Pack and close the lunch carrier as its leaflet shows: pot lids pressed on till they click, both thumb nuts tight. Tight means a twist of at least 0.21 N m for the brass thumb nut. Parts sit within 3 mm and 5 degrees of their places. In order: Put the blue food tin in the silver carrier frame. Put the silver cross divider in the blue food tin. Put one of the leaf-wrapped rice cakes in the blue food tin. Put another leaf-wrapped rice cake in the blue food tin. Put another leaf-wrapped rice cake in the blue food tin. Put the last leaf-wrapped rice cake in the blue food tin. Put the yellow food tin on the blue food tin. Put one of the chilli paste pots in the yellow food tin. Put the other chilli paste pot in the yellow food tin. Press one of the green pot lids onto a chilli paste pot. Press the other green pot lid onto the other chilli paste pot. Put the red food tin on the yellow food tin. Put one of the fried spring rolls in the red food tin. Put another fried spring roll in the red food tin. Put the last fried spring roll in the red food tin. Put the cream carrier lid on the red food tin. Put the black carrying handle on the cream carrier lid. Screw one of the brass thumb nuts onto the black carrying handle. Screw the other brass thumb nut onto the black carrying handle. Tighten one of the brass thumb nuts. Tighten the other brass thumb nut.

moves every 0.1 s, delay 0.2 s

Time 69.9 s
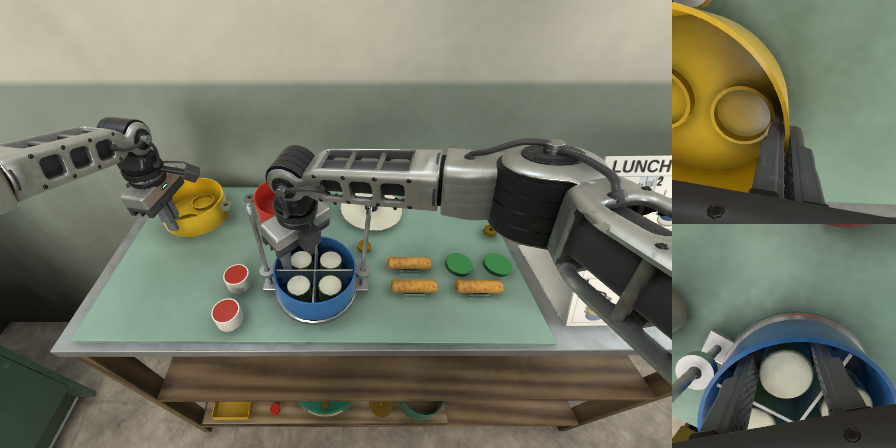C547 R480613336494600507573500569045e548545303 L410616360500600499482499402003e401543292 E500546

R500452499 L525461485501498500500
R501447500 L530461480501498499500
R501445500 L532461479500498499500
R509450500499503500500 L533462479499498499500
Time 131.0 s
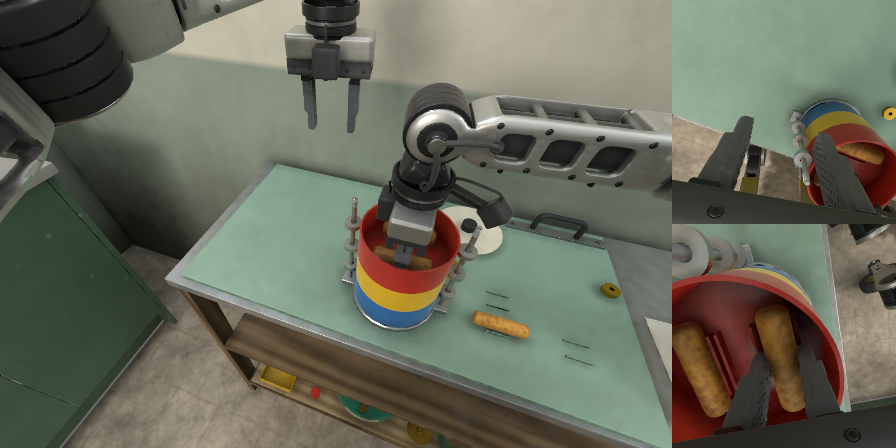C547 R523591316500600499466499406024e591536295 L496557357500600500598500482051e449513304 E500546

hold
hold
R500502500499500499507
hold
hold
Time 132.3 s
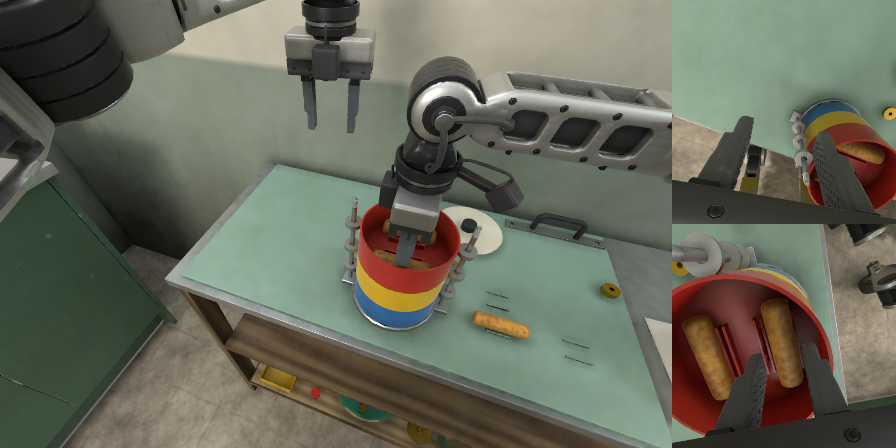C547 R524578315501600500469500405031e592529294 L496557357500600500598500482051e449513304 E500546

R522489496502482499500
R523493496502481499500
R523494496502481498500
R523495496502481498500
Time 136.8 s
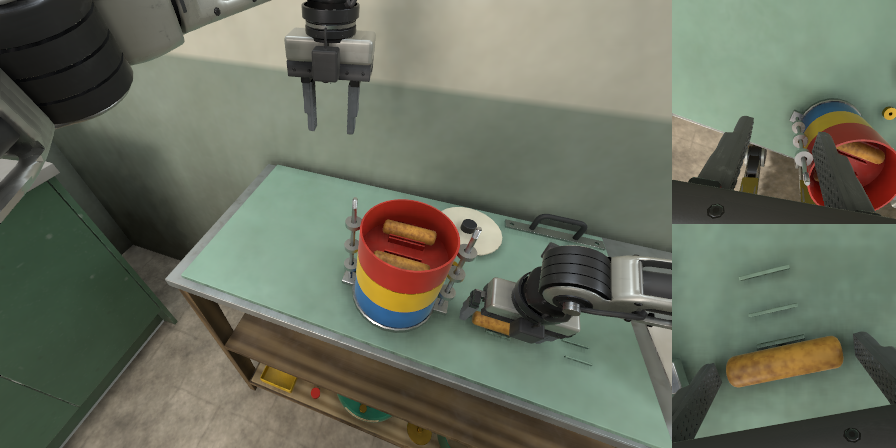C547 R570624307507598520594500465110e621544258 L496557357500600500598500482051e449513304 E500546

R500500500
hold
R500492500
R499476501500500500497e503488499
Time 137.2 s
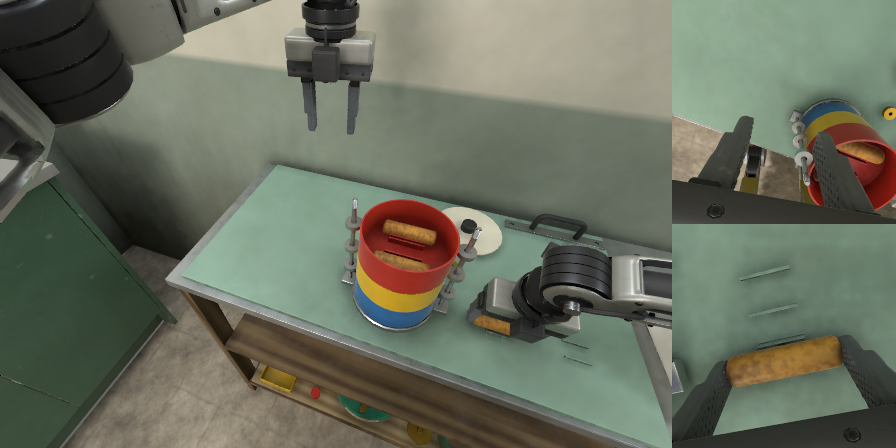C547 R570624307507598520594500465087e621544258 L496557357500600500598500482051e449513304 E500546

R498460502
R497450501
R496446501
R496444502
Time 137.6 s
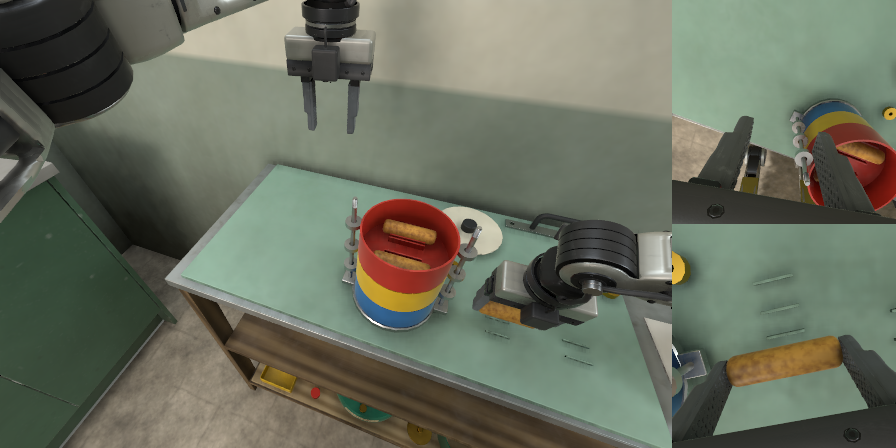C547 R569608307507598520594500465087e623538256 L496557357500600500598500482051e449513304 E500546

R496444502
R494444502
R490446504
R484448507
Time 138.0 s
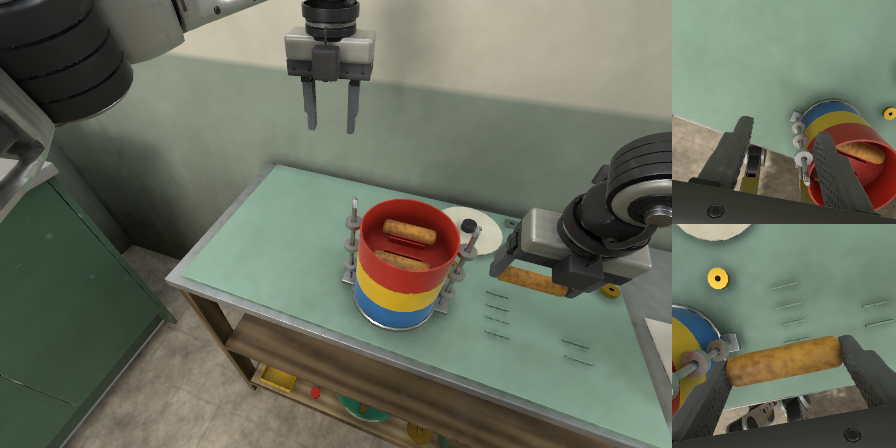C547 R566581308507598520594500465087e623532257 L496557357500600500598500482051e449513304 E500546

R473457511e482484536
R460471516e473485547
R452485520e465488551
R448495521500499500500e460495549
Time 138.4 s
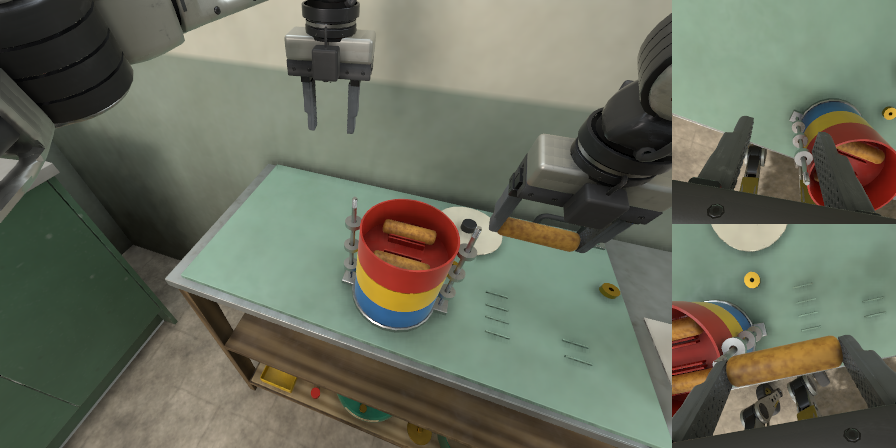C547 R556566312507598520594500465087e616526271 L496557357500600500598500482051e449513304 E500546

R449504521e458499543
R451514520
R459521516
R472525511
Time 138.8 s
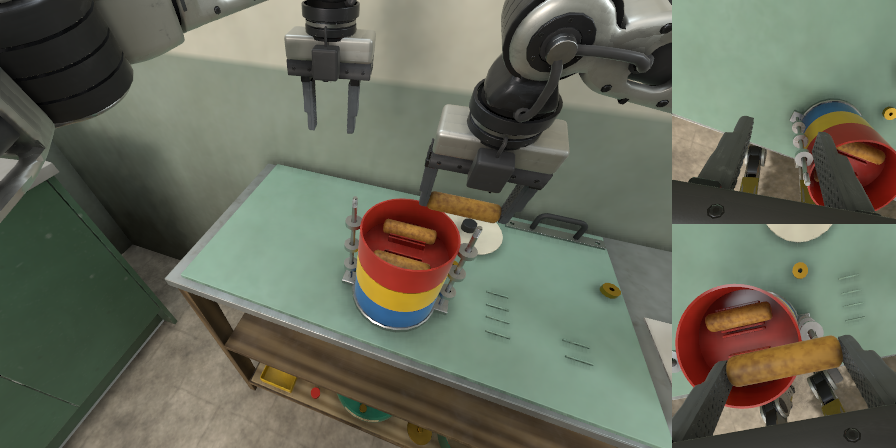C547 R531568322508598519594500466087e598525290 L496557357500600500598500482051e449513304 E500546

R485521506
R495510503
R499502501
hold
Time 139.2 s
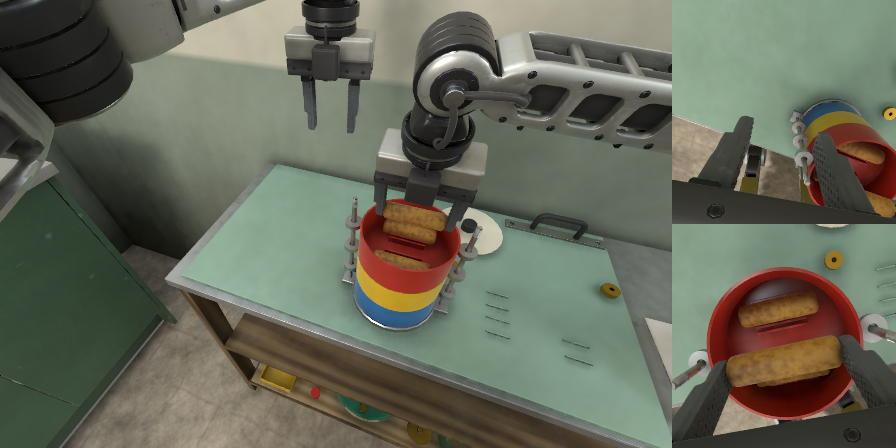C547 R526575324508598520594500466087e591528295 L496557357500600500598500482051e449513304 E500546

hold
R500514500
R500528500
R501532500
R501527500
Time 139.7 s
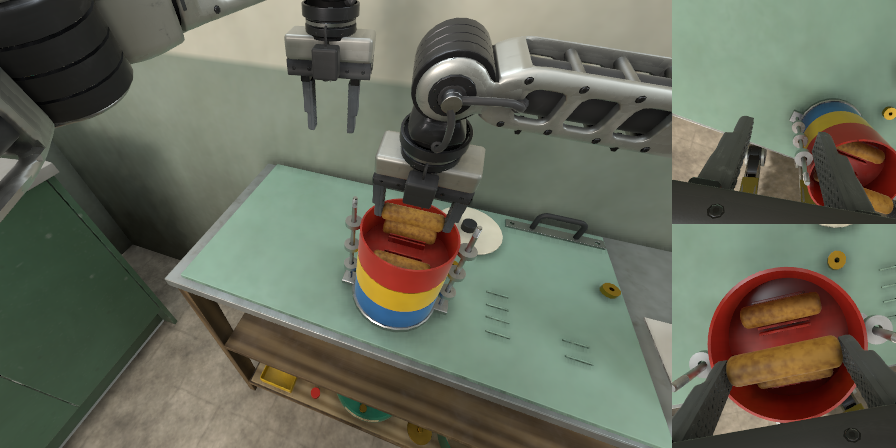C547 R526579324507598520594500466087e591531295 L496557357500600500598500482051e449513304 E500546

R500520500
R500513500
R500511500
R500510500
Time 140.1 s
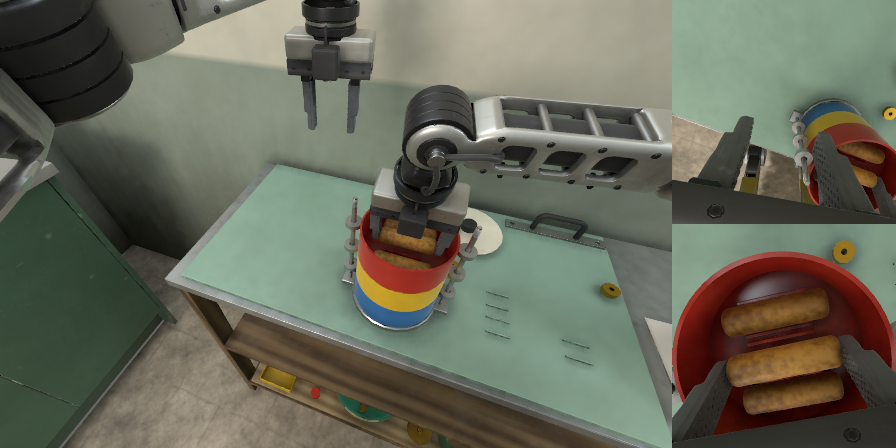C547 R526589324507598520594500466087e591536295 L496557357500600500598500482051e449513304 E500546

R500506500
hold
hold
R500501500500500500507
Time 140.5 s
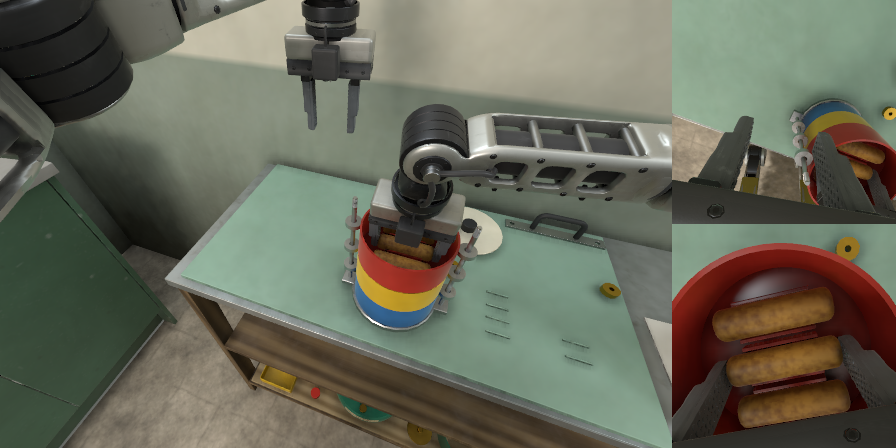C547 R526592325507598520594500466087e591537295 L496557357500600500598500482051e449513304 E500546

hold
hold
hold
R500492500
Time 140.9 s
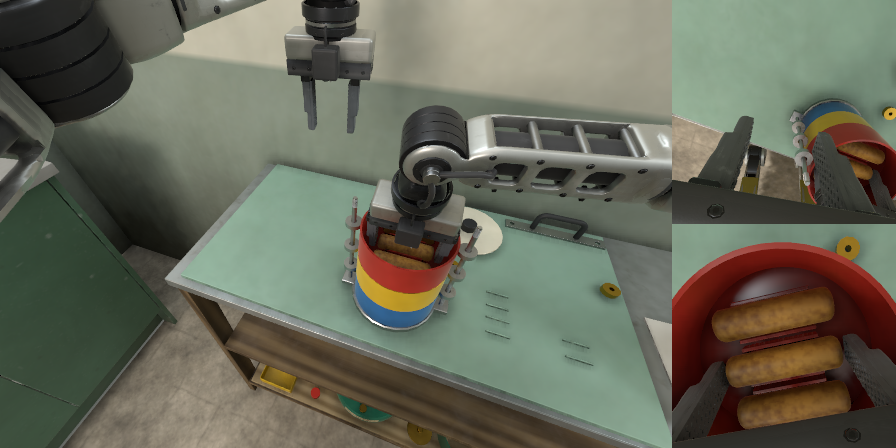C547 R526592324507598520594500466094e591537294 L496557357500600500598500482051e449513304 E500546

R500477500
R500462500
R501451502500501500500
R505454509499505501500
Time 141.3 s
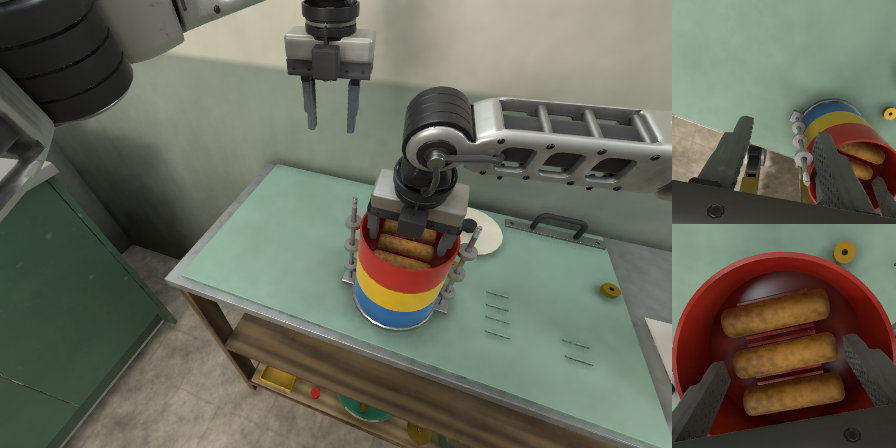C547 R526581324507598520594500466094e592533295 L496557357500600500598500482051e449513304 E500546

R510467519498510502500
R515487527498515503500
R518507532498517504500
R520519533498518504500
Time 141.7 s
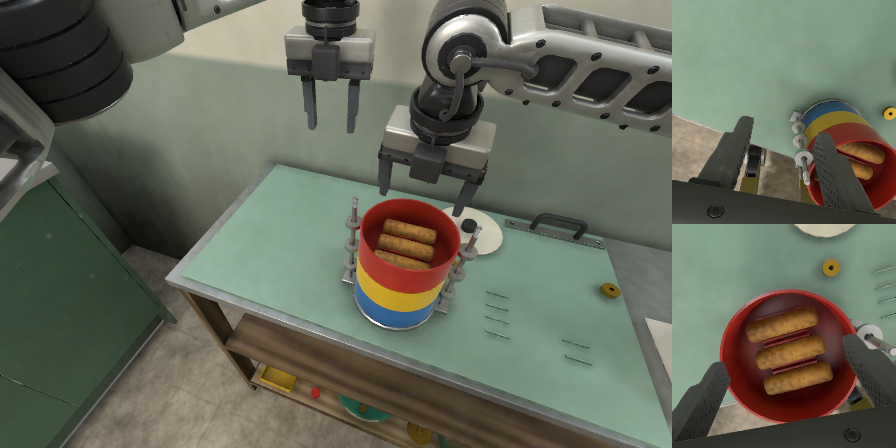C547 R531570333507598517587503450094e592526295 L496557357500600500598500482051e449513304 E500546

R522523531499519504500
R523523529499519504500
R525523528498519504500
R526523526498519503500
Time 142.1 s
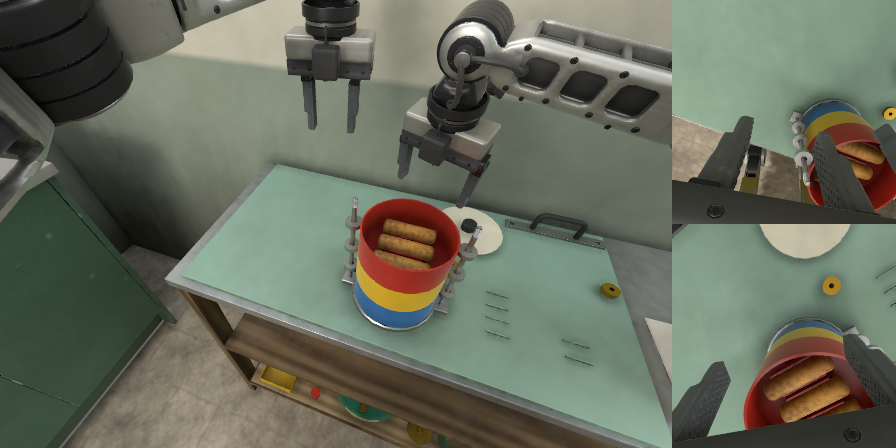C547 R539578345505599513572505430094e593531294 L496557357500600500598500482051e449513304 E500546

R528523523498519503500
R530523520498519503500
R532522518498519502500
R534522516498519502500
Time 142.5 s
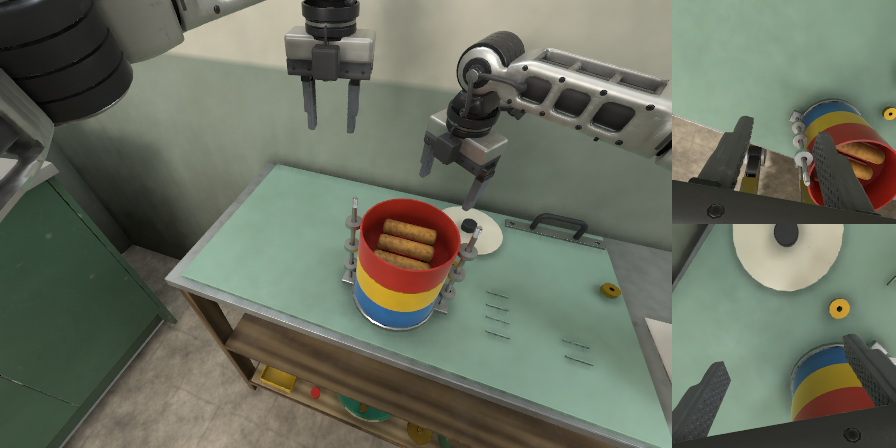C547 R553589356502600507545505411094e593536294 L496557357500600500598500482051e449513304 E500546

R535523514498519502500
R536522512498519502500
R537522511498519501500
R534520509498517501500
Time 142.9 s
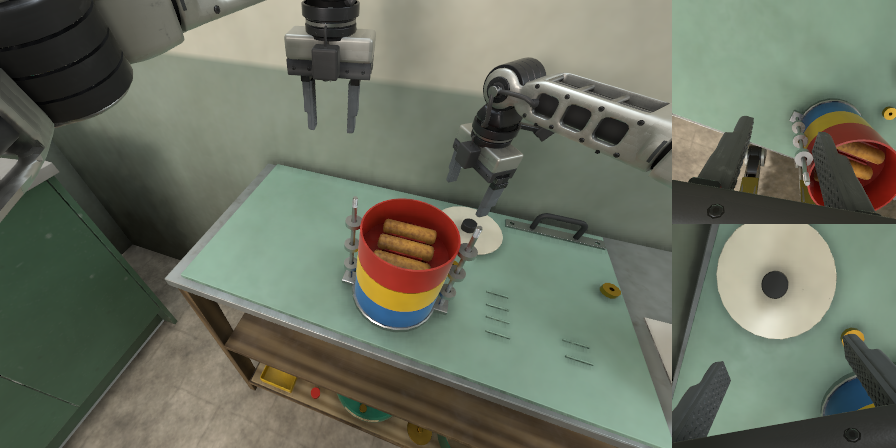C547 R567598362501600503521503402094e593540293 L496557357500600500598500482051e449513304 E500546

R528517506498514501500
R519510504499509500500
R508504502
hold
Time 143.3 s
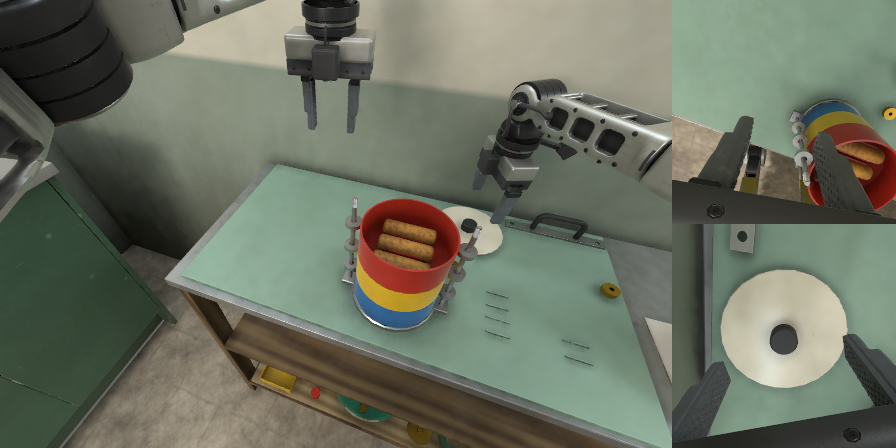C547 R579605365500600500500500400094e591542294 L496557357500600500598500482051e449513304 E500546

R500500500500500500500
hold
hold
R494511500500500500462
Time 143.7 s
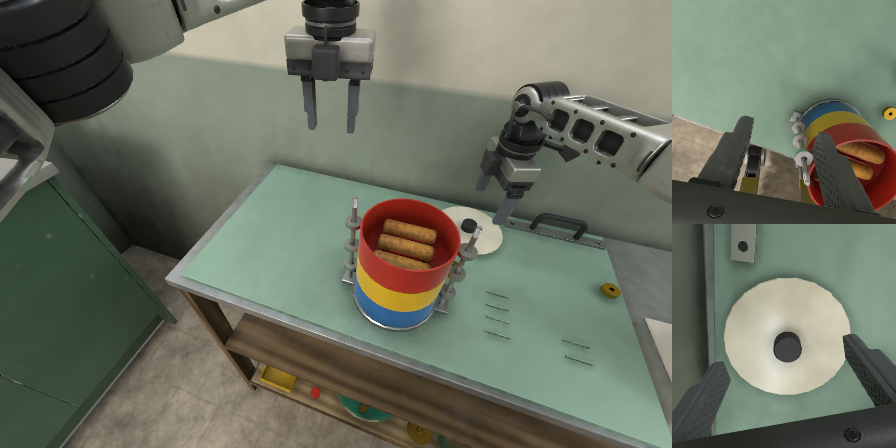C547 R579605365500600500500500400094e591542294 L496557357500600500598500482051e449513304 E500546

R489524501
R488532501
R491532500
R495527500
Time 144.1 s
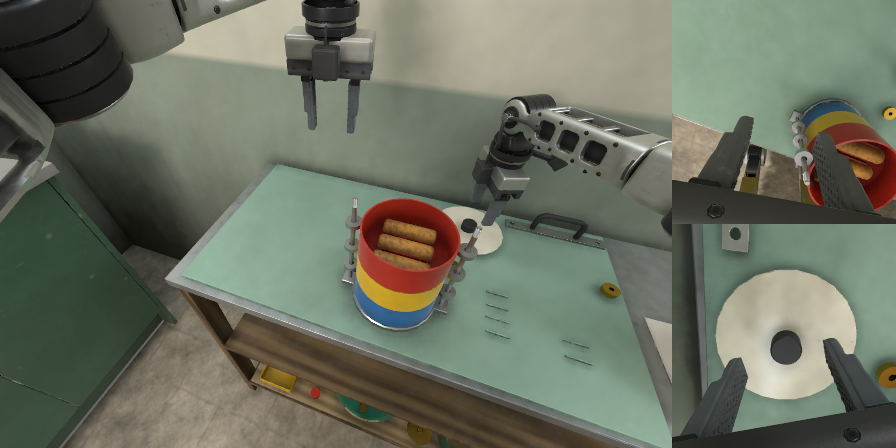C547 R575616365500600499500499400056e588546295 L496557357500600500598500482051e449513304 E500546

R498520500
R499510500
hold
hold
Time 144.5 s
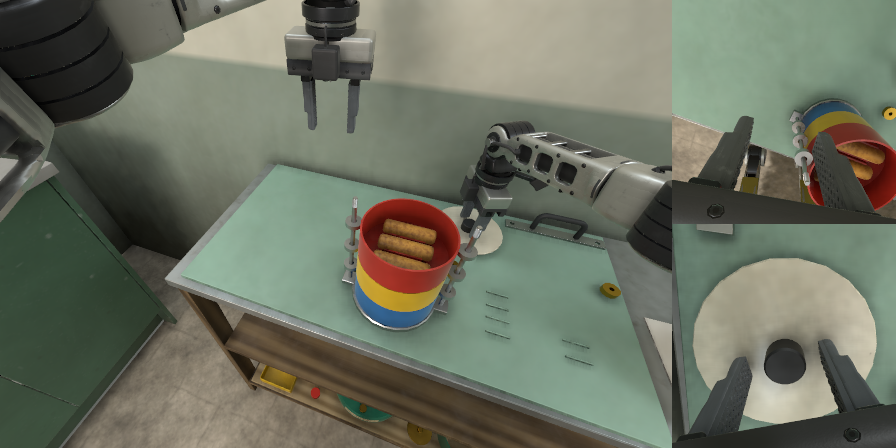C547 R574623365500600500500500400056e584550296 L496557357500600500598500482051e449513304 E500546

hold
R500500500500500500460
R500500500500500500460
R500500500500500500460
R500500500500500500490
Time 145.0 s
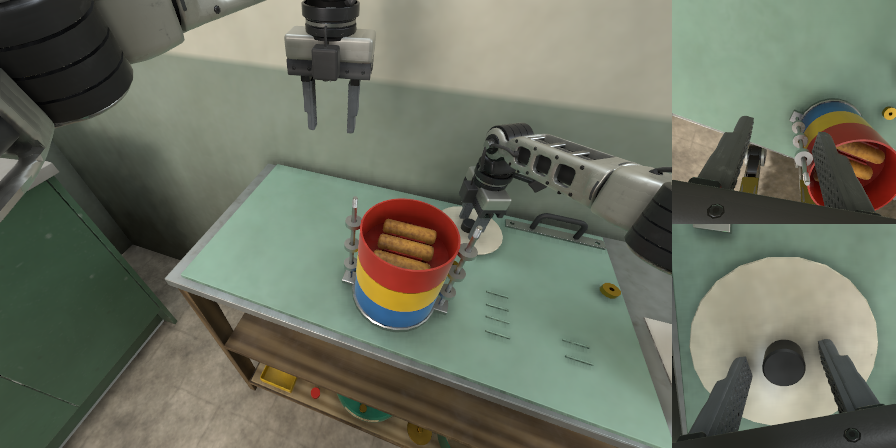C547 R574623365500600500500500400031e584550296 L496557357500600500598500482051e449513304 E500546

R500498500500500500490
R498486498500499500490
R495472496500497500500
R489460491500494500500
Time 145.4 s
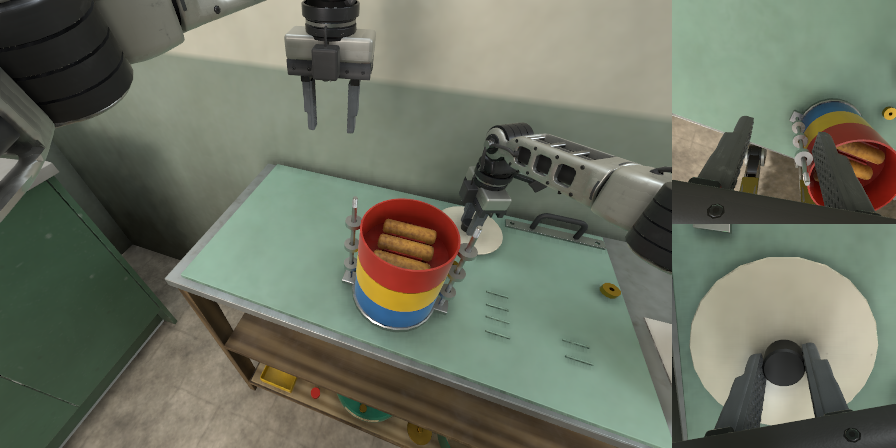C547 R573619364500600500501500400031e586549295 L496557357500600500598500482051e449513303 E500546

R485454487500491500500
R483452485500490500500
R482453485499490501500
R481453485499490501500
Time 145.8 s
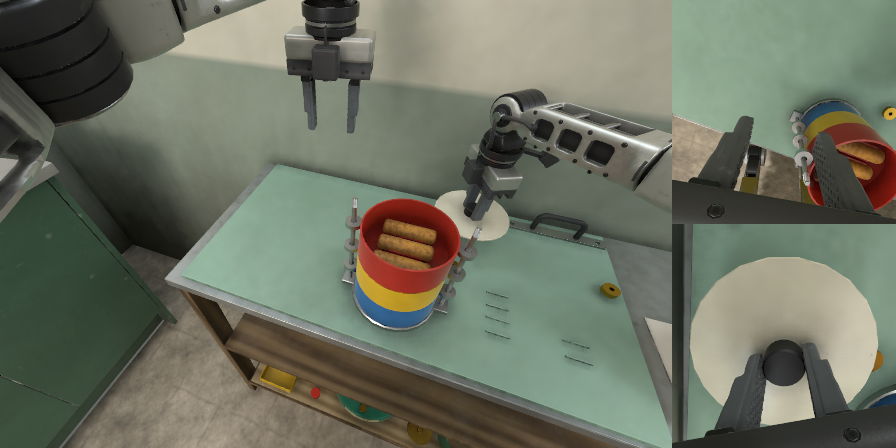C547 R567599359500600500514500401031e594541292 L496557357500600500598500482051e449513304 E500546

R481453484500489500500
R480454483500488500500
R477456482499488500500
R474461479499486500500
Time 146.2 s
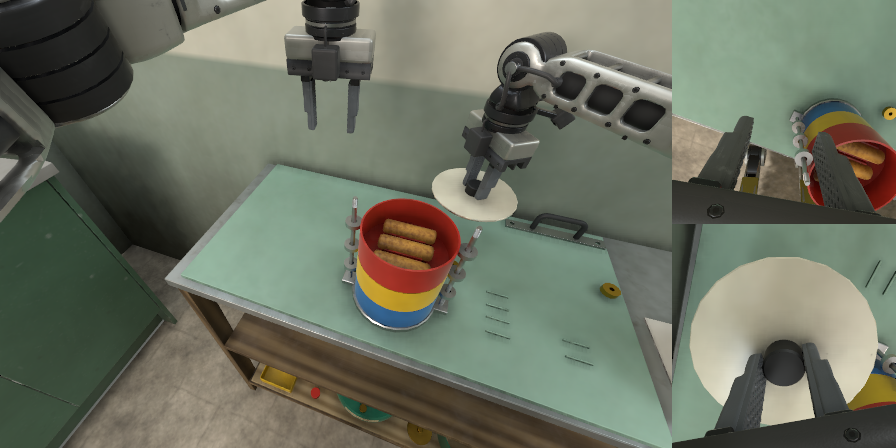C547 R559580352500600500530500405031e597534291 L496557357500600500598500482051e449513304 E500546

R470467476500483500500e498484501
R469473474500482500500
R468478473499482500500
R468485474499482501500e492491505
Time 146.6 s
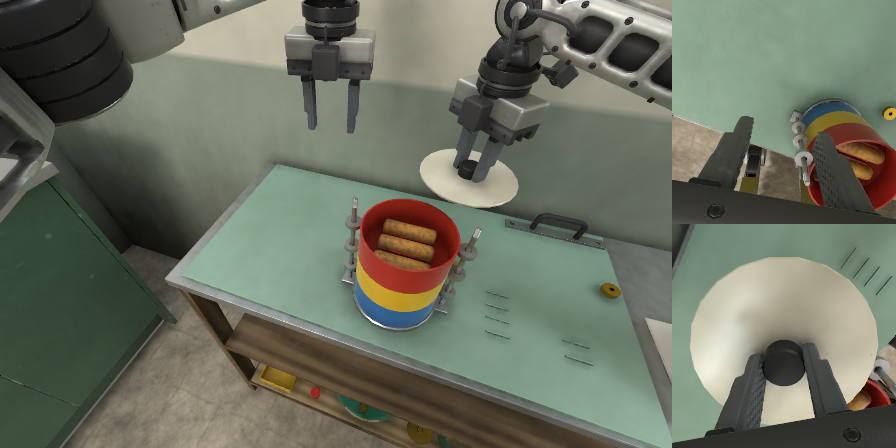C547 R548567343500600501550500413031e597527292 L496557357500600500598500482051e449513304 E500546

R468491474500482501500e494486503
R469497474500482500500
R470499474500483500500
R474501479499486500500
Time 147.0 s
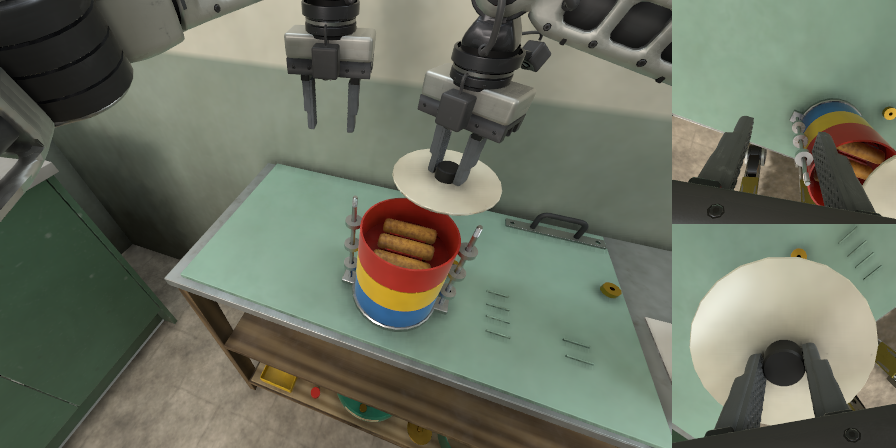C547 R532563330500600500574500432031e594523293 L496557357500600500598500482051e449513304 E500546

R481501485499490500500
R490501492500494500500
R497500497
hold
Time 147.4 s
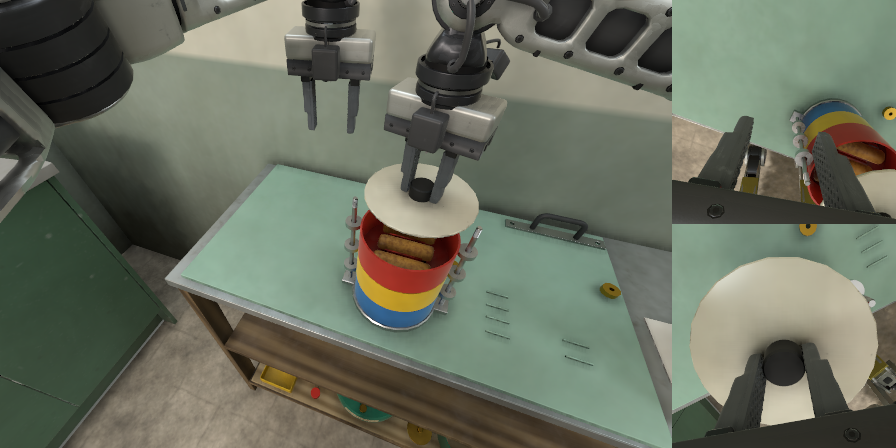C547 R526564324501600500582500442031e590523295 L496557357500600500598500482051e449513304 E500546

hold
R500516500499501501500
R500532500
R501534500
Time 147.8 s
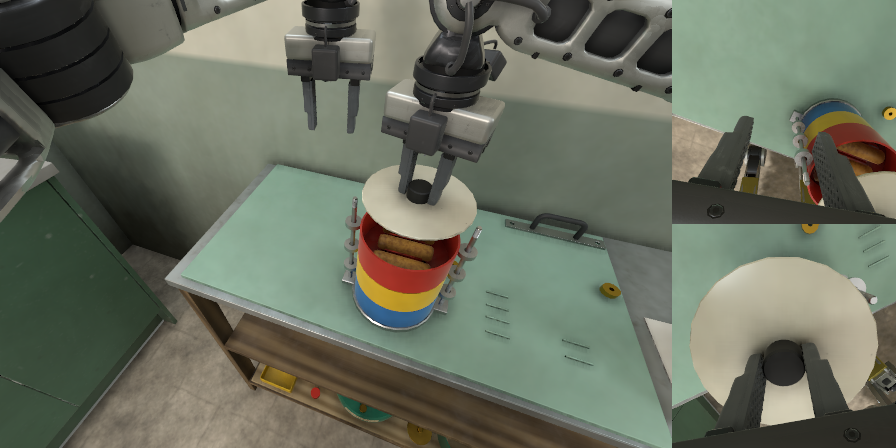C547 R526566324500600500582500442031e591524295 L496557357500600500598500482051e449513304 E500546

R500526500
R500519500
R500513499
R500506500
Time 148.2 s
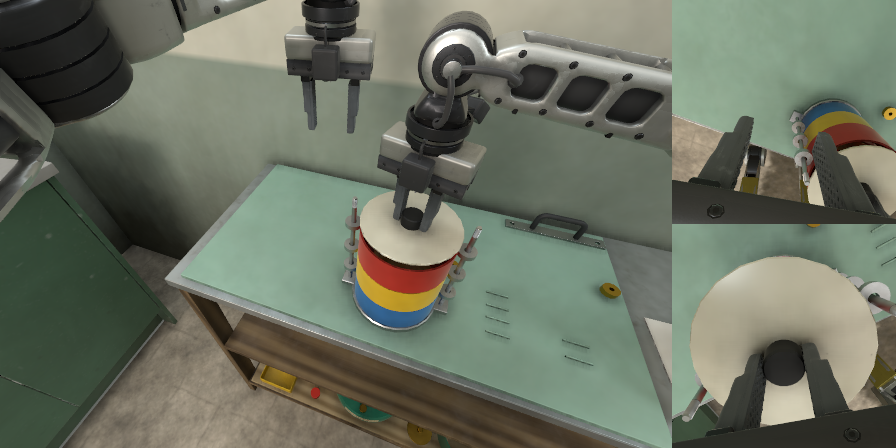C547 R526579324499600499581500442031e591530295 L496557357500600500598500482051e449513304 E500546

R500502500
hold
hold
R500500500499500500515
hold
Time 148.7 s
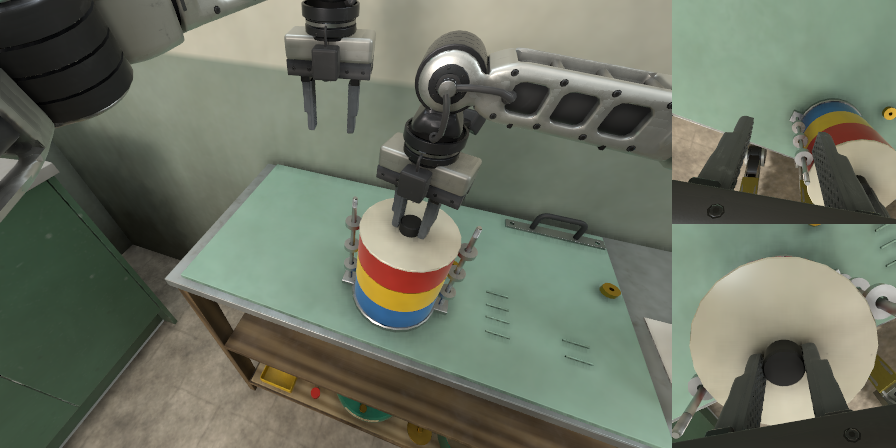C547 R526580324500600499581500442031e591531295 L496557357500600500598500482051e449513304 E500546

hold
hold
R500492500
R501478500
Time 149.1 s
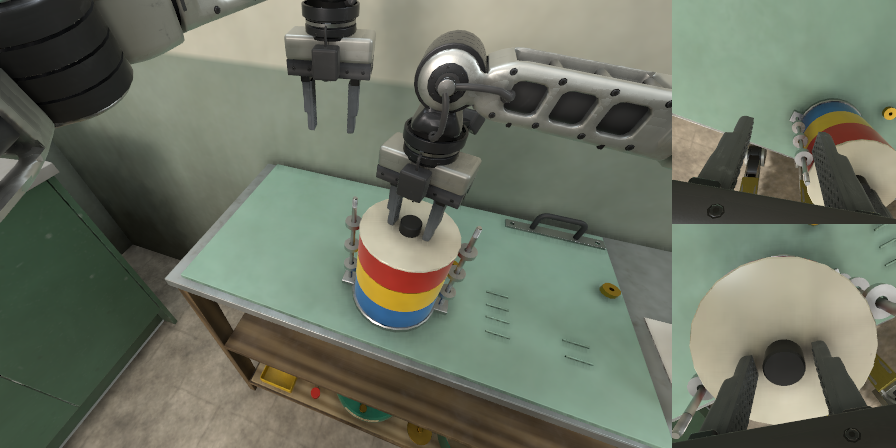C547 R526580324500600499581499442046e591531295 L496557357500600500598500482051e449513304 E500546

R508470503502503500500
R520471508503508499500
R532484512504513499500
R540501515504517499500
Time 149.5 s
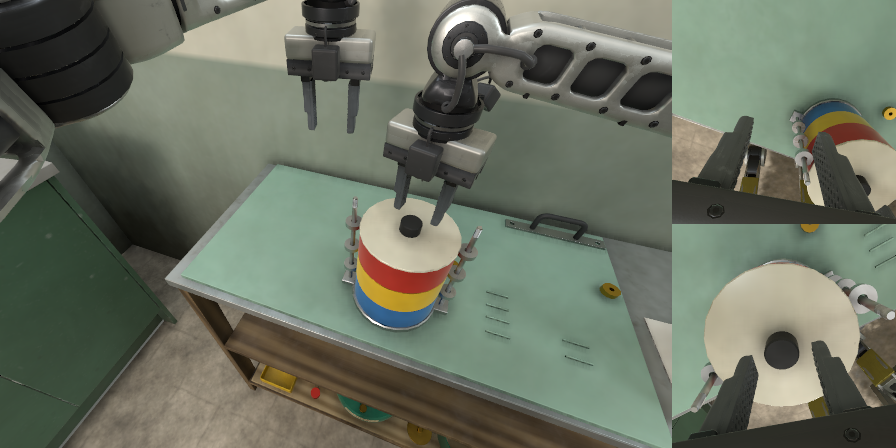C547 R531568327500600502577501436046e594526294 L496557357500600500598500482051e449513304 E500546

R544513517505519499500
R545518517506519499500e525506479
R545519517506518500500e523506479
R545518517506518500500e520504479
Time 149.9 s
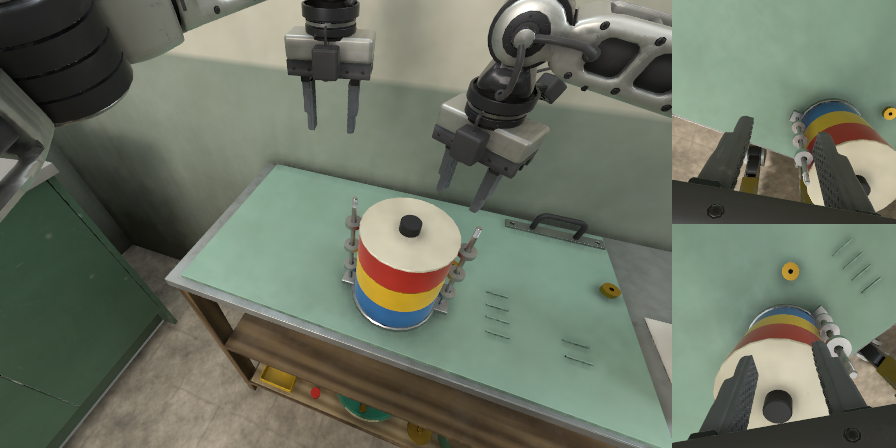C547 R548573333503600508559505419046e604528285 L496557357500600500598500482051e449513304 E500546

R545518517506518500500e518505481
R545517518506518500500
R545517517506519501500
R545517517507519501500
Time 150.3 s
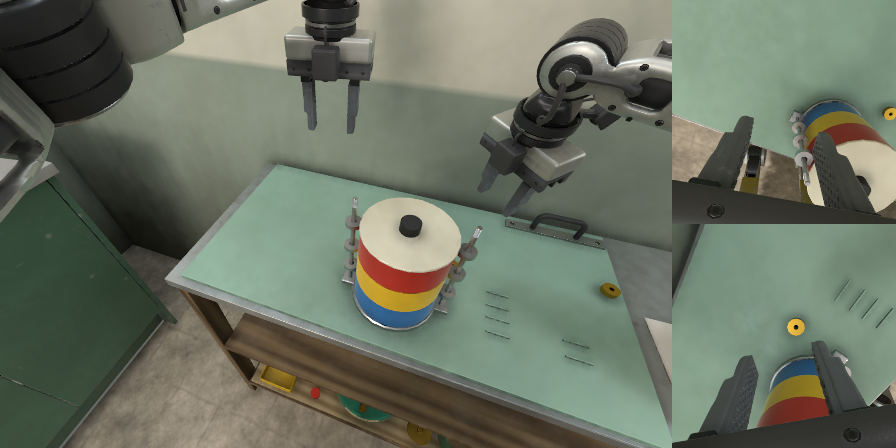C547 R570581341506598517531514406046e612530277 L496557357500600500598500482051e449513304 E500546

R545518517507518502500
R545518517507518502500
R545517517507518502500
R544517517508517502500
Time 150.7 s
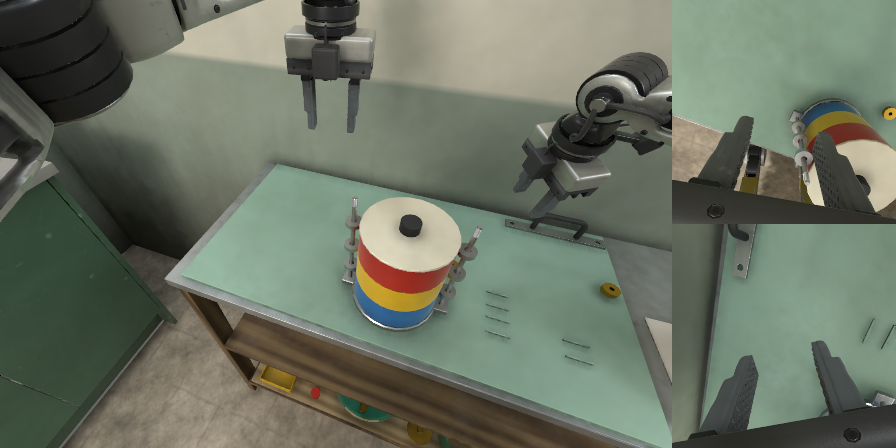C547 R587588347508597523507523403046e616533271 L496557357500600500598500482051e449513304 E500546

R545517517508518503500
R545517517508518504500
R540515516507516503500
R532513512506512503500
